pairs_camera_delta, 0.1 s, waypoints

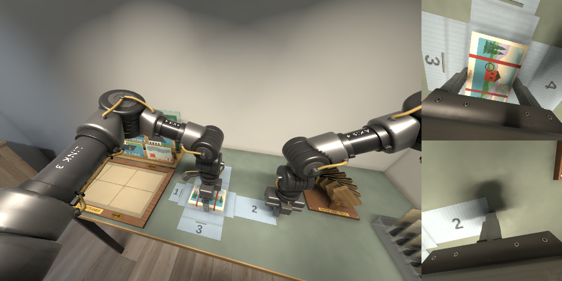R 246 270 526, 4 79 61, 97 11 -20, 0. L -5 231 577, 0 79 61, 23 -60 77, 95. Base. Camera 549, 0 -79 -61

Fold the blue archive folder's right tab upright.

R: position x=-2 y=-3 z=+0 rotation rx=+0.5 ry=-1.9 rz=+1.8 grip=+29 | L: position x=+0 y=+6 z=+5 rotation rx=-0.2 ry=+0.3 rz=+0.2 | base forward=+0 left=+0 turn_left=+0.0
